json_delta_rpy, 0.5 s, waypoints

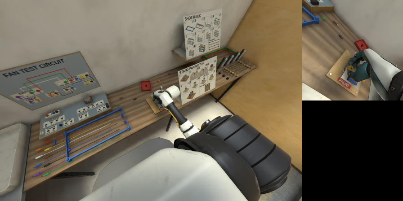R 423 -301 897, -1 0 -100, 99 13 -1, 18, tips 15 30 124, 24 63 125, 6 63 125, -10 40 59, -22 39 53. Base. Head -29 55. Camera 53 -36 1553, 50 -28 -82, -49 -87 0

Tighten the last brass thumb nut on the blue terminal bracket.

{"arm": {"position": {"x": 0.3, "y": -2.0, "z": -2.6}, "rotation": {"roll": 0.3, "pitch": -0.2, "yaw": 60.0}, "grip": 0.24, "thumb": {"thumb_x": 0.0, "thumb_y": -3.0, "thumb_z": -0.2}, "index": {"index_x": 0.1, "index_y": 2.5, "index_z": 0.2}, "middle": {"middle_x": 0.0, "middle_y": 1.8, "middle_z": 0.0}, "ring": {"ring_x": 0.0, "ring_y": 0.2, "ring_z": 2.2}, "little": {"little_x": 1.0, "little_y": 0.0, "little_z": 2.1}}, "base": {"forward": 0.0, "left": 0.1, "turn_left": 0.0}}
